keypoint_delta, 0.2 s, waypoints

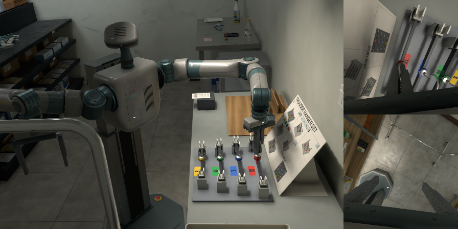R -509 691 977, 0 100 0, -97 0 -26, 128. L 315 848 1221, 0 100 0, -93 0 -38, 3. Base. Camera 974, -4 47 88, 100 8 0

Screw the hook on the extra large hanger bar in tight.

R500500500500500500500500500 L500501500504500512498500487 B500500500
